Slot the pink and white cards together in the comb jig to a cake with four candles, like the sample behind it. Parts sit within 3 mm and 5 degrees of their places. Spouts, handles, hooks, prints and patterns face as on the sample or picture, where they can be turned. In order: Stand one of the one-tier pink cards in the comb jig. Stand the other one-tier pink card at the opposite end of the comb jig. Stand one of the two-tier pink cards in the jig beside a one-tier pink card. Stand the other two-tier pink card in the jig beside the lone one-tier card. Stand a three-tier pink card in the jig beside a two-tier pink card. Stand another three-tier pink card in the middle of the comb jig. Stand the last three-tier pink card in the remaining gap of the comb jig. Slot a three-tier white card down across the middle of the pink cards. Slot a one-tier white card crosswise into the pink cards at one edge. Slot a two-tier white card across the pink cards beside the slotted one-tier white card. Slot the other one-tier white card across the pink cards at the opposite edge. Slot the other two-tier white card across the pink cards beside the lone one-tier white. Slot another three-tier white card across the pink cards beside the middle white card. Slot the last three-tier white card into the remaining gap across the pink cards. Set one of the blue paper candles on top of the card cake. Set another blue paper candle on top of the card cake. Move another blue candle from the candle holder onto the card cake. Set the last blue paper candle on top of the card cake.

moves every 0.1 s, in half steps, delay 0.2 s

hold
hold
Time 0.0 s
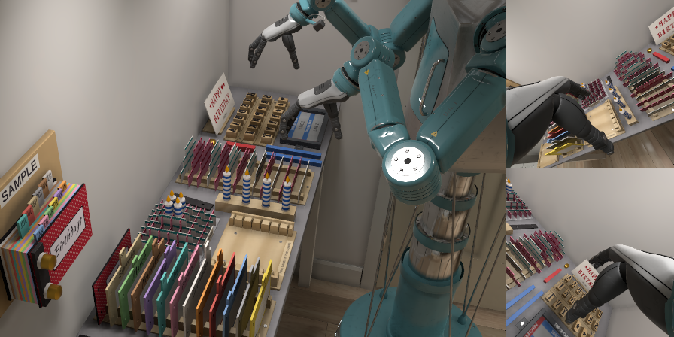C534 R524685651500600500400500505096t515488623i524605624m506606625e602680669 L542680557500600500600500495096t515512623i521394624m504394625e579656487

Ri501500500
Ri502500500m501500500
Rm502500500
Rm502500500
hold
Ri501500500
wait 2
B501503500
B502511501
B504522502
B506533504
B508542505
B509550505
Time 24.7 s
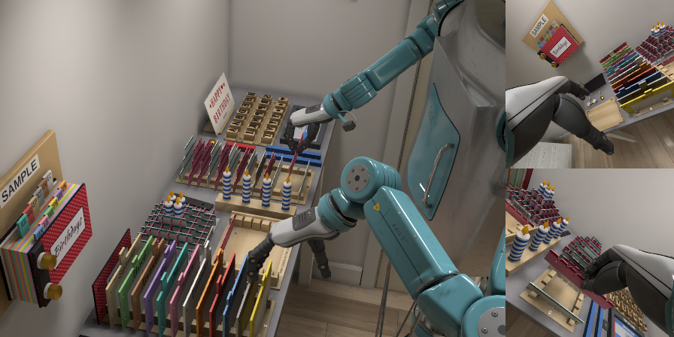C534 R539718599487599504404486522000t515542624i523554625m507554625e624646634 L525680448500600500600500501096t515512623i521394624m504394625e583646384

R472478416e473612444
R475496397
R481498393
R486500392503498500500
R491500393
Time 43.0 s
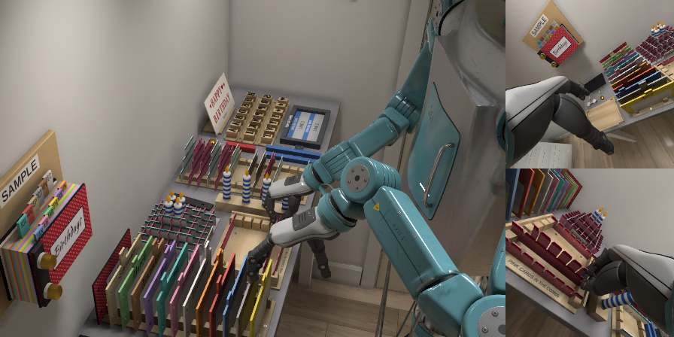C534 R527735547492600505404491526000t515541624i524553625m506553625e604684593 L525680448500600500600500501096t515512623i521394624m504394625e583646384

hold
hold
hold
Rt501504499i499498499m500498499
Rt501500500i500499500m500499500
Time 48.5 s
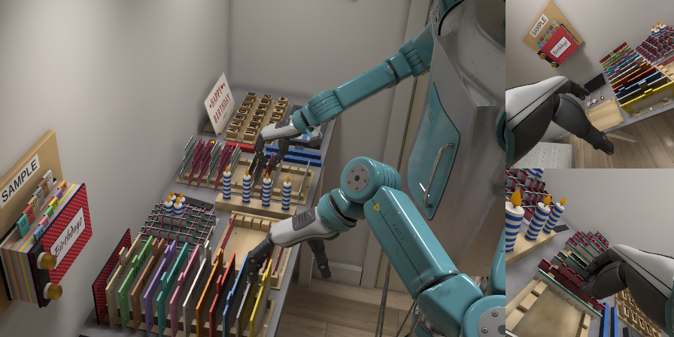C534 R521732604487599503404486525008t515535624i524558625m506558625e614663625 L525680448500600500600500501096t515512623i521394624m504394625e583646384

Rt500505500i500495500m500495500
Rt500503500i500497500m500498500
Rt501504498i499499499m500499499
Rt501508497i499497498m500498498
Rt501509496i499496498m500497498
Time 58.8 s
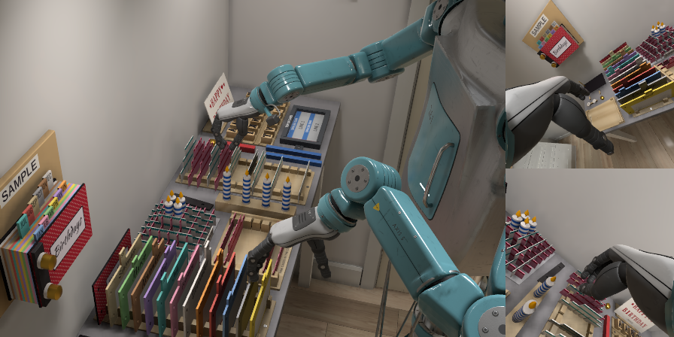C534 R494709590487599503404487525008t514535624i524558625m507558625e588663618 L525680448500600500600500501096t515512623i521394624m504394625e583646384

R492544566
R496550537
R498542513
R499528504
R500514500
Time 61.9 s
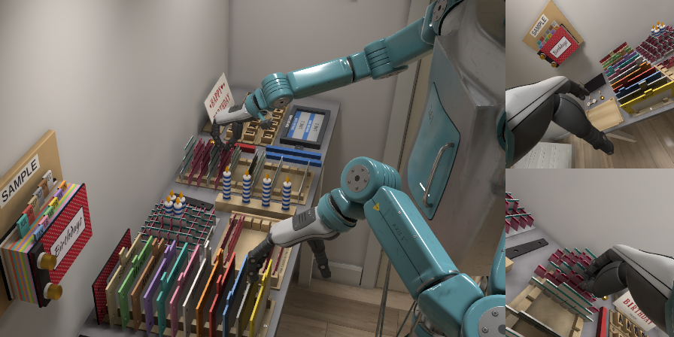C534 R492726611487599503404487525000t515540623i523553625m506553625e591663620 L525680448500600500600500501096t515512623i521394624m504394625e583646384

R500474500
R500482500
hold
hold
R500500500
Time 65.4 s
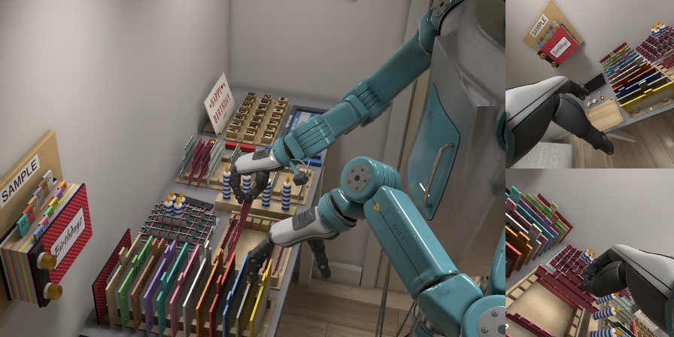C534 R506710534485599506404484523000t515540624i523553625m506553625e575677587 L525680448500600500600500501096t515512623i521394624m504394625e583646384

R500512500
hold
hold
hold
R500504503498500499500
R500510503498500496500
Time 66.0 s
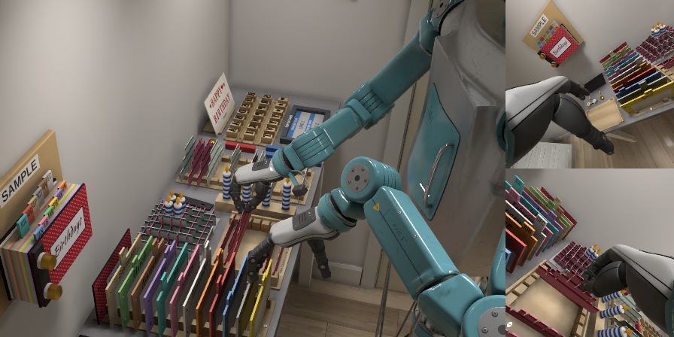C534 R506715534485599506404484523000t515540624i523553625m506553625e577678587 L525680448500600500600500501096t515512623i521394624m504394625e583646384

R502516501
R502518501
R500516500
R500514500
hold
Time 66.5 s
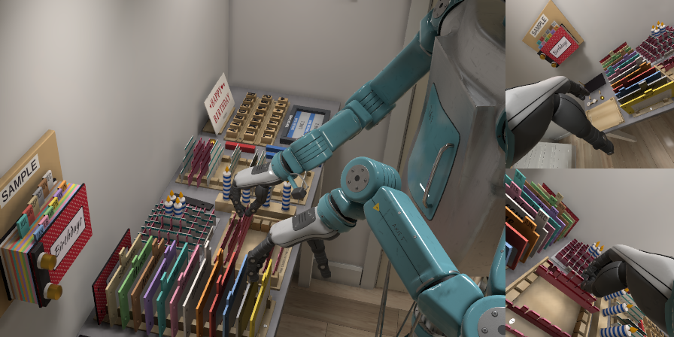C534 R506719534487599505404486523000t515540624i523553625m506553625e578678587 L525680448500600500600500501096t515512623i521394624m504394625e583646384

hold
hold
R498502499
R498504496500502500500
R499506494
R501508496
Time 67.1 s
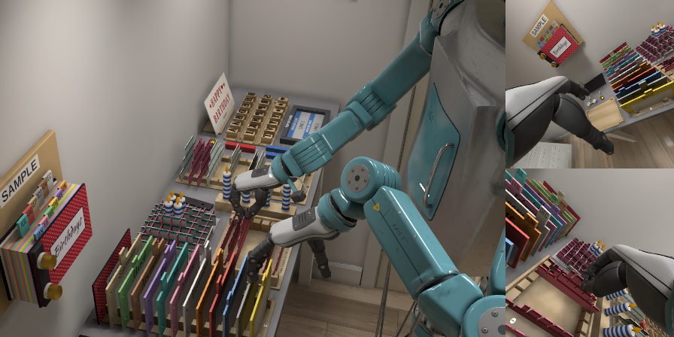C534 R506720534487599505404486523000t515540624i523553625m506553625e579679587 L525680448500600500600500501096t515512623i521394624m504394625e583646384

R501510498498500499500
R502510501497500500500
R500510503
R499510504497500500500
R500510503497500500500
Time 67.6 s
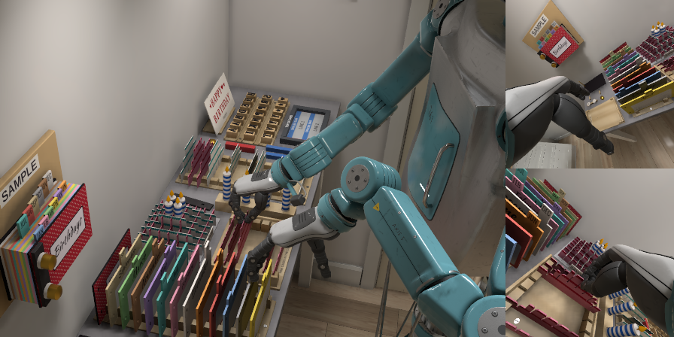C534 R506722533487599504404486524000t515540624i523553625m506553624e579679586 L525680448500600500600500501096t515512623i521394624m504394625e583646384

R500510503497500500500
R500510503497500500500
R500510503496500502500
R500508503
hold
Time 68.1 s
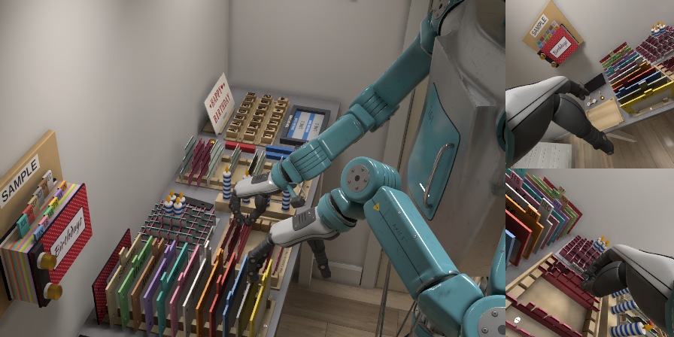C534 R506725534486599501404486525000t515540624i523553625m506553624e580680587 L525680448500600500600500501096t515512623i521394624m504394625e583646384

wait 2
Rt500504499i500498499m500498499
Rt500499500i500499500m500499500
Ri500501500m500501500
Rt500499500i500502500m500502500
Rt500498500i500503500m500503500
hold
Ri500503500m500502500
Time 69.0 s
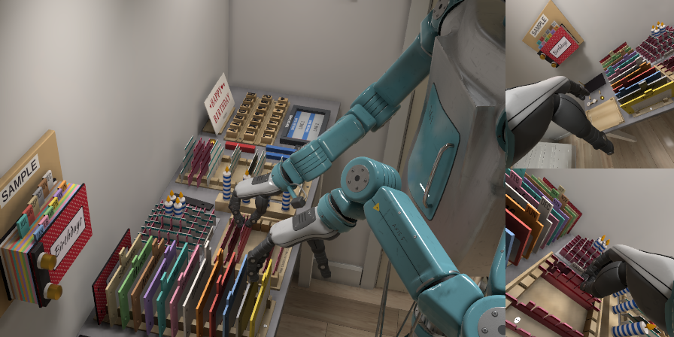C534 R506726534486599501404486525001t515538624i523554625m507555625e581680587 L525680448500600500600500501096t515512623i521394624m504394625e583646384

Rm500502500
Rt501499500
hold
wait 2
R500490500
R500480500
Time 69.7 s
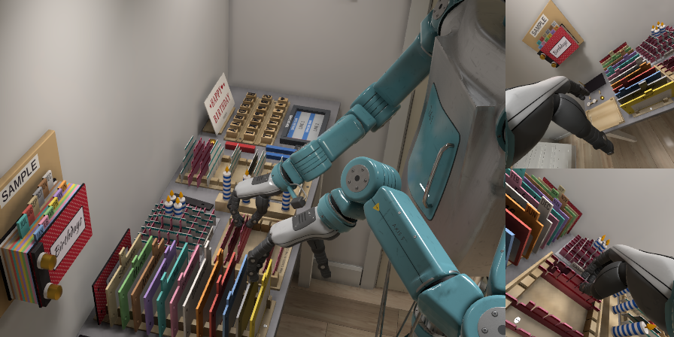C534 R506726534486599501404486525007t515536624i523558625m507558625e581680587 L525680448500600500600500501096t515512623i521394624m504394625e583646384

R499464502e489490509
R498450506
R491438523
R486434544501500498500
R477450570
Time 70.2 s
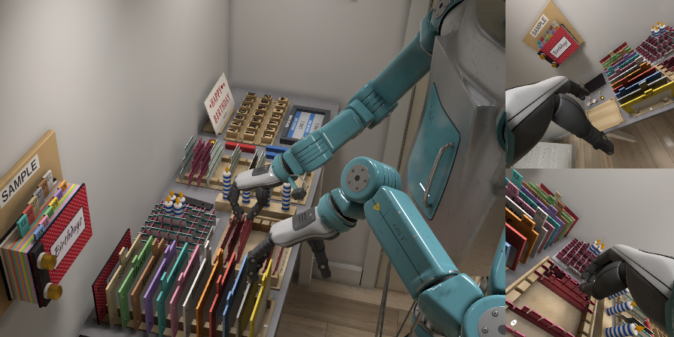C534 R506719535485599501404486525007t515536624i523558625m507558625e579678589 L525680448500600500600500501096t515512623i521394624m504394625e583646384

R469472588
R466490599e506466568
R467496602501500498500
R467500602
R467500602
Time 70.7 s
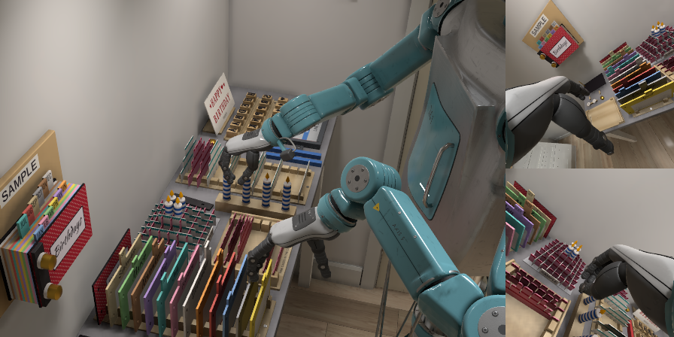C534 R501708551486599501404486525007t515536624i523558625m507558625e579672602 L525680448500600500600500501096t515512623i521394624m504394625e583646384

R467500602502500501500
R467500602
R467502602
R467504602501500498500e501466533
R465508600e496468527
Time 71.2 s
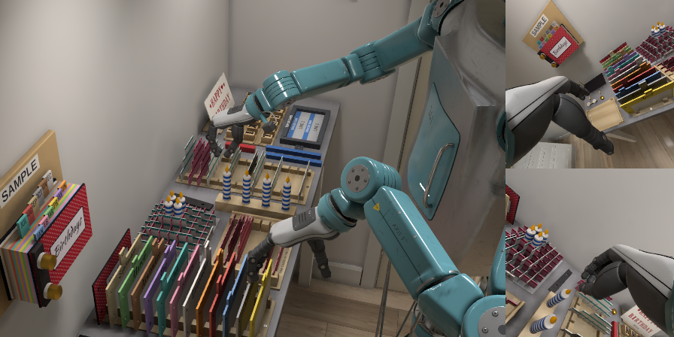C534 R491708581487599502404487524007t515536624i523558625m507558625e582663615 L525680448500600500600500501096t515512623i521394624m504394625e583646384

R466514599503502500500e496474517
R471524590
R475534576
R484544550
R490546527
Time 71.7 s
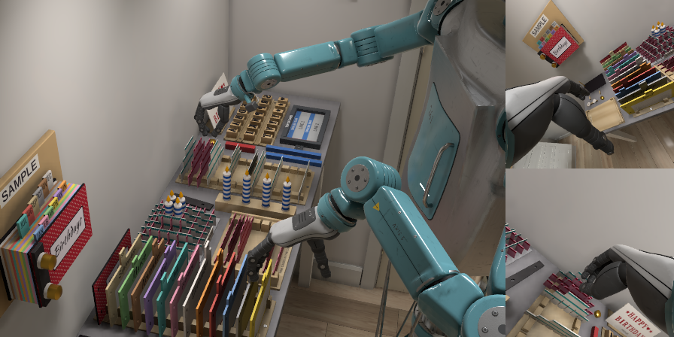C534 R482711607488599503404487525007t515536624i523558625m507558625e581656621 L525680448500600500600500501096t515512623i521394624m504394625e583646384

R497538510
R499524502
R501512498
hold
hold
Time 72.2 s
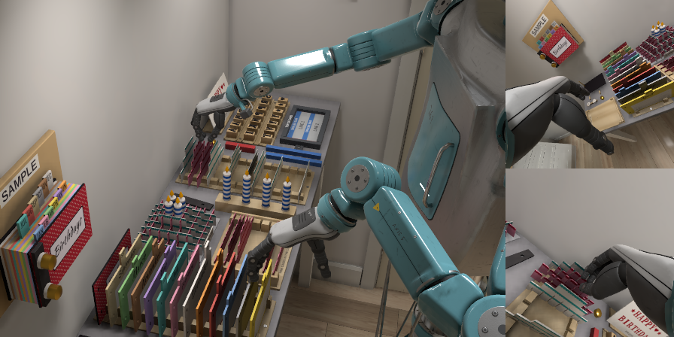C534 R480721614487599504404487525007t515536624i523558625m507558625e579658618 L525680448500600500600500501096t515512623i521394624m504394625e583646384

R500500500
hold
R499504502
R500508503499500502500
R500514503
R500518503
R500518500
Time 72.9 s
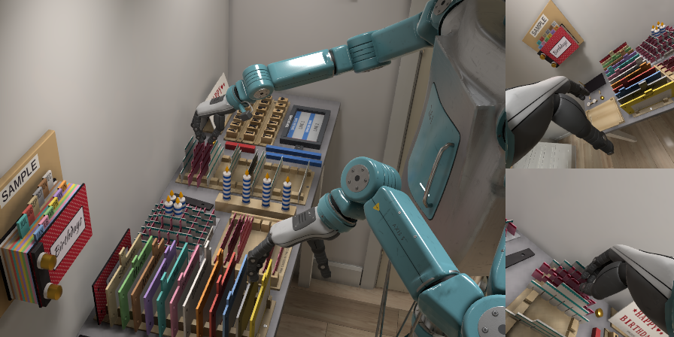C534 R480722614487599503404487525007t515536624i523558625m507558625e579659618 L525680448500600500600500501096t515512623i521394624m504394625e583646384

R500514500
R500510500
hold
R500502500
Rt500502500i500498500m500498500
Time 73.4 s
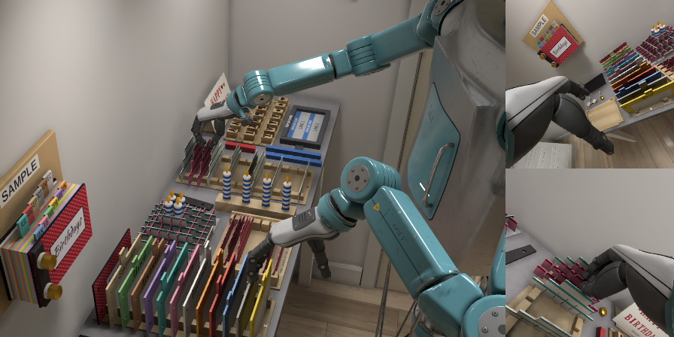C534 R480726614487599503404486525007t515536624i523558625m507558625e579660616 L525680448500600500600500501096t515512623i521394624m504394625e583646384

Rt500504500i500495500m500496500
hold
Rt500504500i500495500m500496500
Ri500496500m500496501
Rt500502499i500499499m499500500
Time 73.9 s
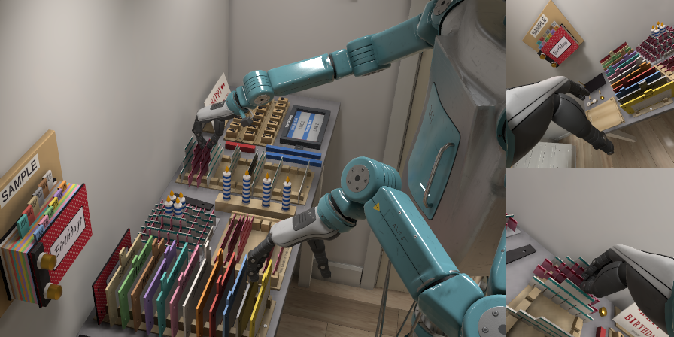C534 R480726615486599503404486525000t515539624i524554626m507554625e579660616 L525680448500600500600500501096t515512623i521394624m504394625e583646384

Rt501506497i499498498m499499498
Rt501510496i499497498m500498497
Rt501509497m500497498
Rt501507498i499496499
R500496500i499495498
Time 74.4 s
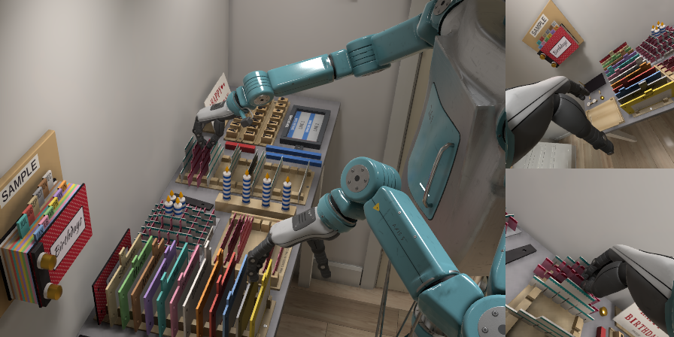C534 R480727614487599503404486525000t515541623i524553625m506554624e579660616 L525680448500600500600500501096t515512623i521394624m504394625e583646384

R500490500
R499482502
R500472500
R500470500
R500478500
R498488499
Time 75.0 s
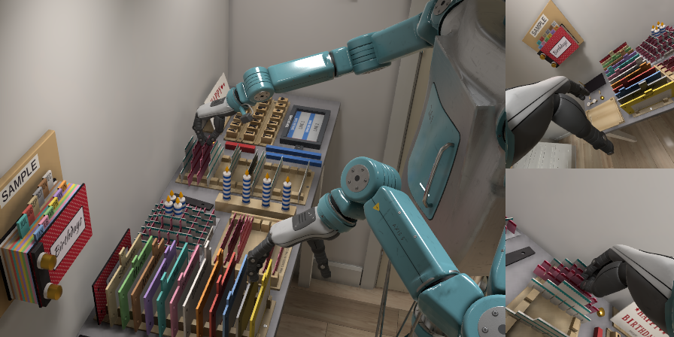C534 R480723614487599503404486525000t515540624i524553625m506554624e579659617 L525680448500600500600500501096t515512623i521394624m504394625e583646384

R500494500
hold
hold
hold
R499492502
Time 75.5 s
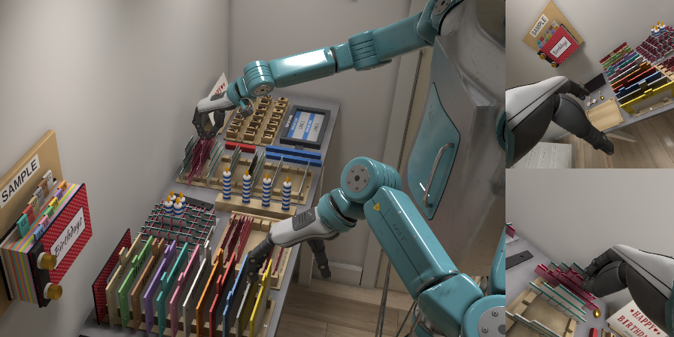C534 R480720614487599503404486525000t515540624i524552625m506554624e580658619 L525680448500600500600500501096t515512623i521394624m504394625e583646384

R500480500
R498462499501502498500
R500448497500502497500
R501430491500504497500
R506418485500504497500
R512412467e499470522
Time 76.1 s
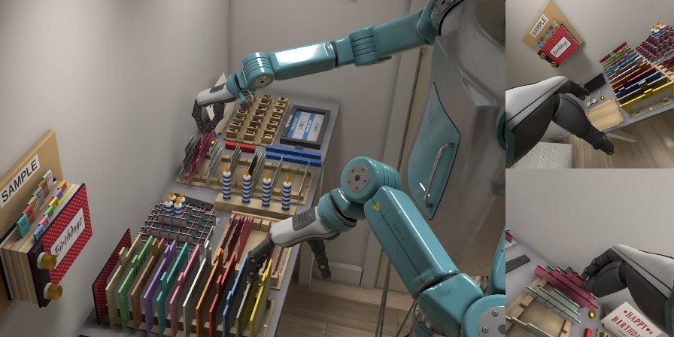C534 R480714614487599504404487526000t515540624i524552625m506554624e580655621 L525680448500600500600500501096t515512623i521394624m504394625e583646384

R519420450500502497500
R528446427
R534472411501500498500
R538490402
R539498400
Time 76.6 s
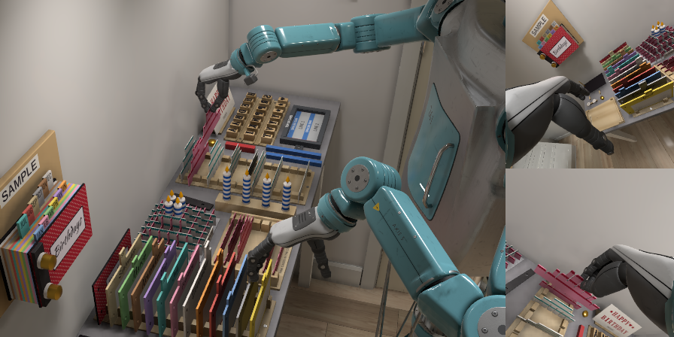C534 R484693604489599504405489528000t515540624i524552625m506554624e580650625 L525680448500600500600500501096t515512623i521394624m504394625e583646384

R539500400501500498500
R538500399
R538500399e476528458
R536500401501500498500e472526453
R538500402e472528446
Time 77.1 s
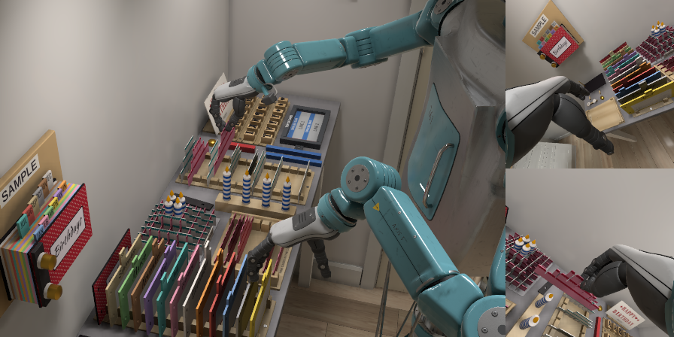C534 R494691577490599505405489528000t515540624i524552625m506554624e577657617 L525680448500600500600500501096t515512623i521394624m504394625e583646384

R539502400e472532439
R539502400503500500500e473530431
R538506402e473528427
R533524408
R530548420
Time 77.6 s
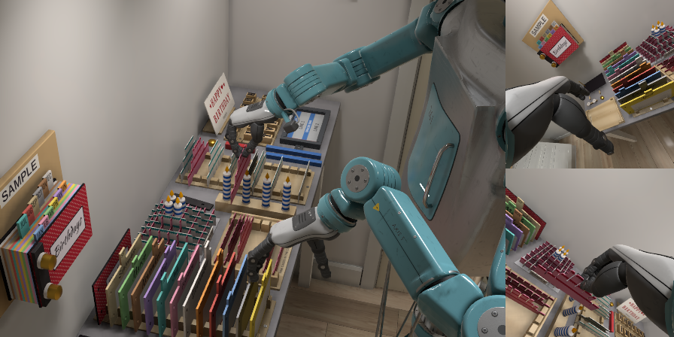C534 R504692554490599506405489528000t515540624i524552625m506554624e570665602 L525680448500600500600500501096t515512623i521394624m504394625e583646384

R522568445
R513578468
R506574487
R502560497
R500540500e508504503
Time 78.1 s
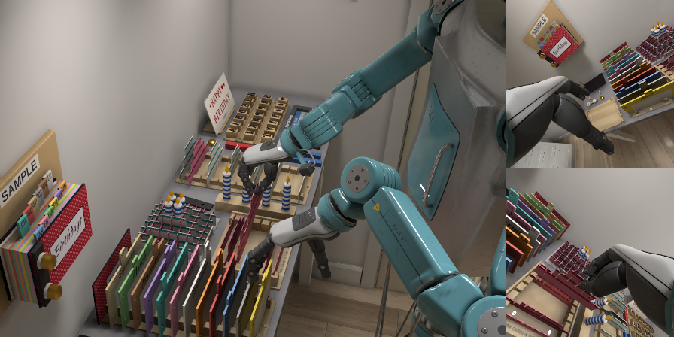C534 R511705533490599507405489528000t515540624i524552625m506554624e570673589 L525680448500600500600500501096t515512623i521394624m504394625e583646384

R500526500
hold
hold
R500500500
hold
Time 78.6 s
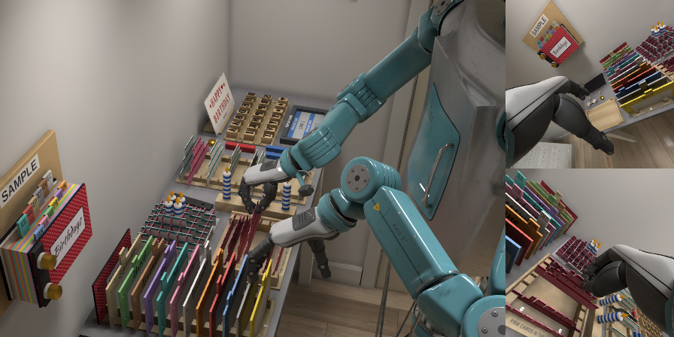C534 R512715533490599507405489528000t515540624i524552625m506554624e573675588 L525680448500600500600500501096t515512623i521394624m504394625e583646384

hold
R500508500
R500514500
R500518500
R498518499
R500518500
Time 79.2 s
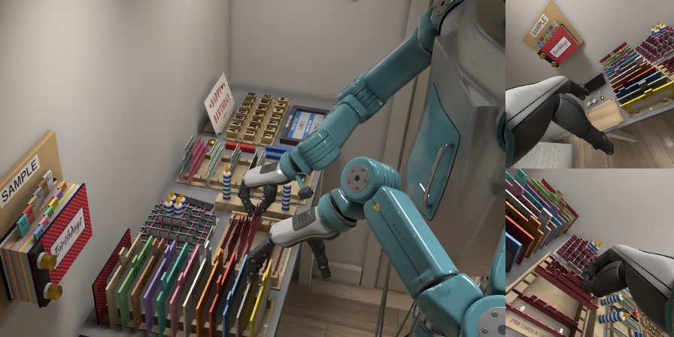C534 R512717533490599507405489528000t515540624i524552625m506554624e573675588 L525680448500600500600500501096t515512623i521394624m504394625e583646384

R501514498
R501508498
hold
hold
hold
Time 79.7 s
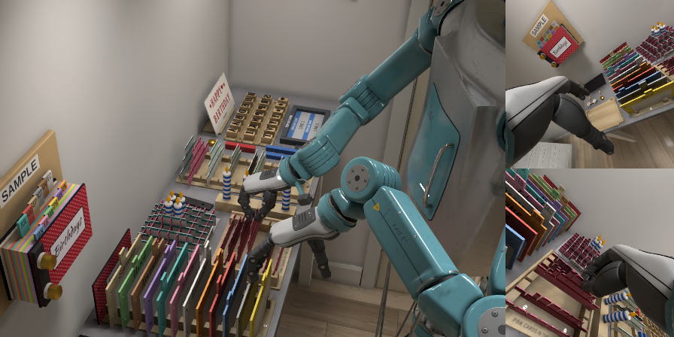C534 R512720533490599507405489528000t515540624i524552625m506554624e574676588 L525680448500600500600500501096t515512623i521394624m504394625e583646384

R498504499501500498500
R500506497
R500508497
R500510500
R500512503
R500512503497500500500
R500512503496500502500
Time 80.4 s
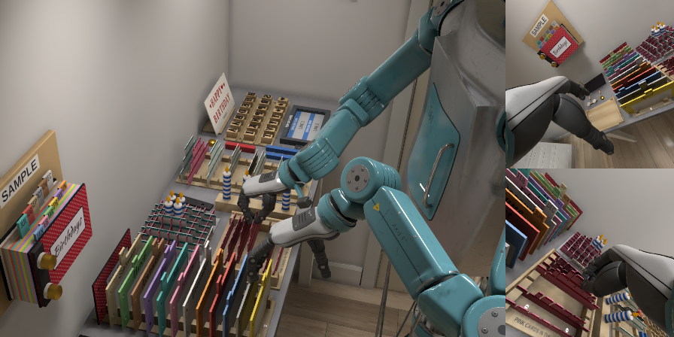C534 R512722532491599507405490528000t515540624i524552625m506554624e574676587 L525680448500600500600500501096t515512623i521394624m504394625e583646384

R500510503496500502500
R502510504
R502508504497500500500
R500506503497500500500
hold
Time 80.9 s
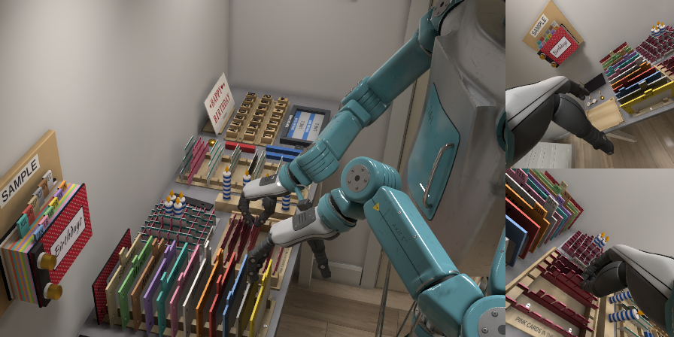C534 R512725533490599505405489528000t515540624i524552625m506554624e576677588 L525680448500600500600500501096t515512623i521394624m504394625e583646384

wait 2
Rt500504499i499498500m500498500
Rt500501500i500499500m500499500
Rt500499500i500501500m500501500
Rt500499499i500502499m500502499
Rt500498500m500503500
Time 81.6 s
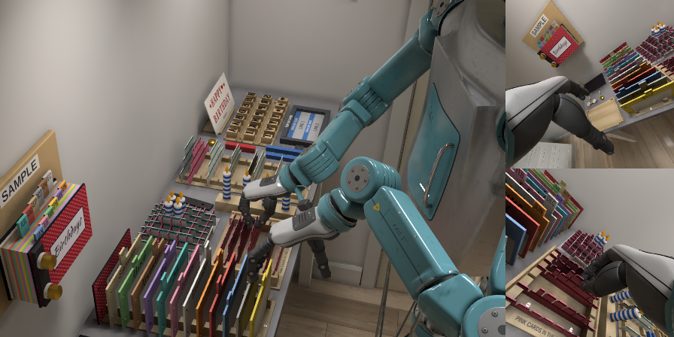C534 R512726533490599504405489528000t515539624i524553625m506554625e577677589 L525680448500600500600500501096t515512623i521394624m504394625e583646384

Ri500502500m500502500
Rt500499500i500502500
R501498498i500502500
R503498500
Rt500499500
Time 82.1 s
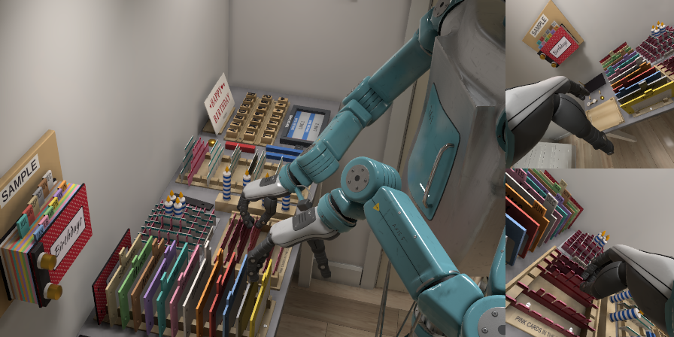C534 R512725533490599504405489528004t515537624i524556625m506556624e577677589 L525680448500600500600500501096t515512623i521394624m504394625e583646384

Ri500501501m500501501
Rt500499501i500501501
Rt500499501
hold
R500498500
